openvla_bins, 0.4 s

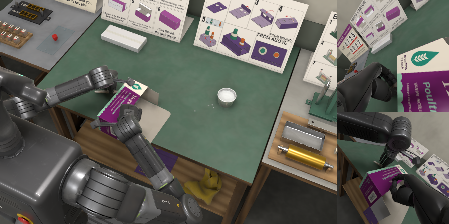R -156 43 1317, -11 44 89, 4 -89 45, 0, tips 32 78 95, 28 110 121, 5 40 64, -10 38 59, -22 37 54. L -229 -88 1478, -10 58 81, -8 80 -59, 8, tips 15 -34 124, 21 -58 126, 4 -57 125, -13 -52 121, -28 -54 109. Base. Camera 1976, 1 -59 -81

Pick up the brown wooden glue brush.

128 128 128 128 128 128 0 128 128 128 128 128 128 128 128 128 128 128 128 128 128 128 125 127 129 128 128 128 0 128 128 128 128 128 128 128 128 128 128 128 128 128 128 128 128 128 128
